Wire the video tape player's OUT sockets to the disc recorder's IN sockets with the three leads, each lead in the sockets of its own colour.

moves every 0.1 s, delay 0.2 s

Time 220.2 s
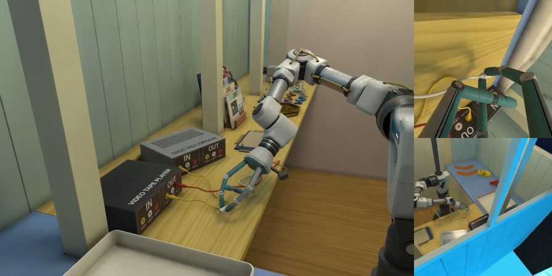C521 R508627451435559452452419465035t500552656i510503700m491503700e585549562

R482497512500526501500
R482497512500526501500
R481497512500525501500
R480497512500525501500
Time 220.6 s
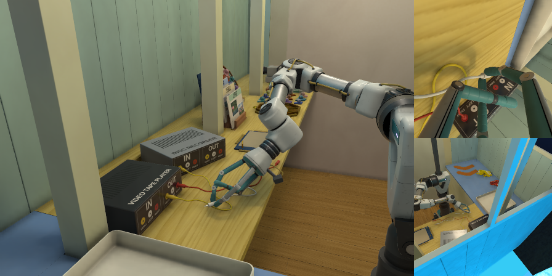C521 R502626456425559468446419478035t500552656i510503700m491503700e581554560

R480497512500525501500
R480497512500525501500
R480497512500526501500
R479497512500526501500
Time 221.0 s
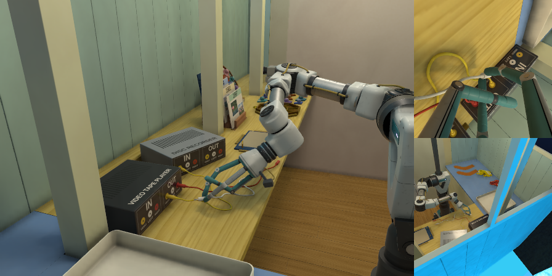C521 R496626462419558489442419493035t500552656i510503700m491503700e574557554

R478498511501526501500
R478499511501525501500
R478501510501523501500
R478503509500520500500
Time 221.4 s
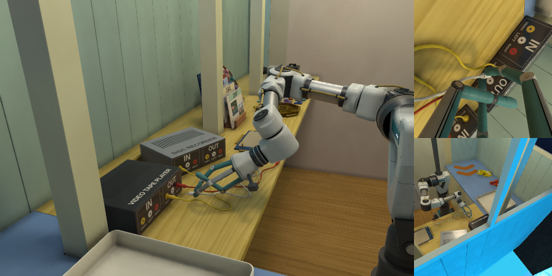C521 R489625468419558512443418509035t500552656i510503700m491503700e566558544

R480505507500515500500
R484505504500511500500
R490504502
R495502500501504501500
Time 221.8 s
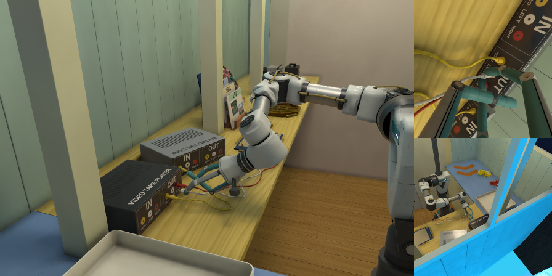C521 R482626472423557528446418520035t500552656i510503700m491503700e560560535

hold
hold
R501498499500500500500
hold
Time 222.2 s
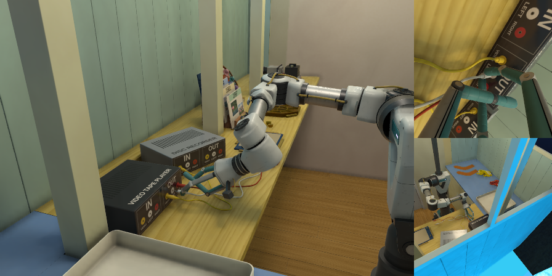C521 R480627473424557532448418522035t500552656i510503700m491503700e558561532

hold
hold
R500500499500501500500
R499501500
R497501500
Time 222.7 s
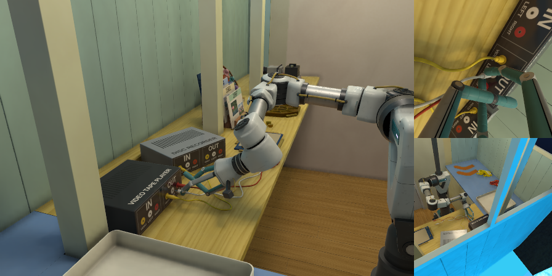C521 R480627473424557532448418522035t500552656i510503700m491503700e558561532

R495500501
R493499502
R492499503
R491498503
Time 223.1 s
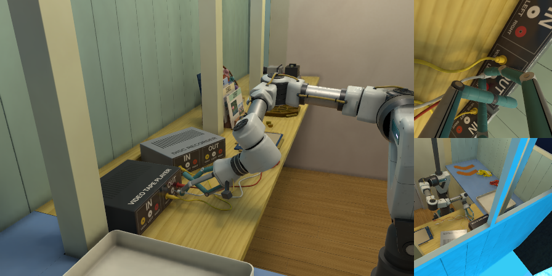C521 R479628473425557532448418523035t500552656i510503700m491503700e558562532

R491498503
R492498502
R493498502
hold
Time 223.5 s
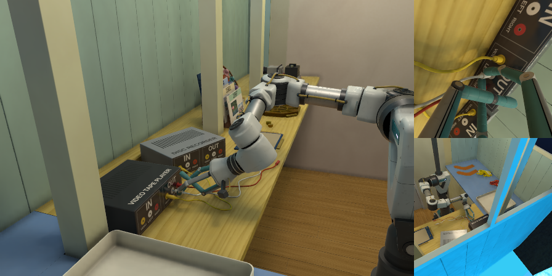C521 R477628474425557532448418523035t500552656i510502700m491502700e558562532

hold
hold
hold
hold
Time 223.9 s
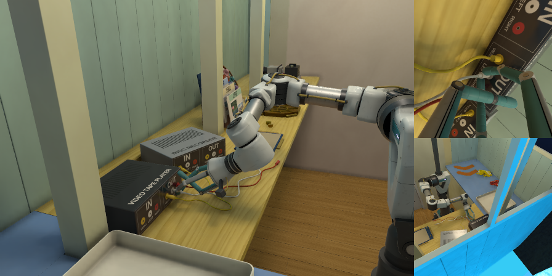C521 R475627475425557532448418523034t500552656i509500699m491500700e558562532

R498498500
R496498501
R494497502
R493497503
R492498503
hold
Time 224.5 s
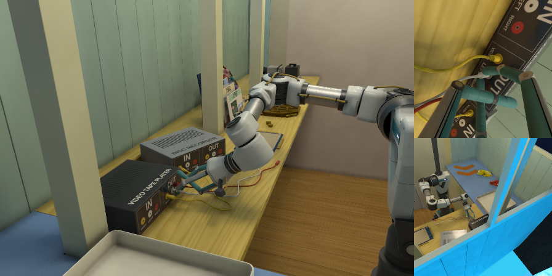C521 R475627475425557532448418523034t500552656i509499699m491500699e558561533

R496499501
R500500500
R503500498
R505501498
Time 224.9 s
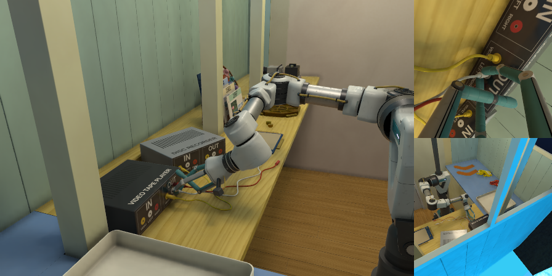C521 R474627475425557532447418523034t500552656i509498698m491498699e558561533

R505501497
hold
hold
hold
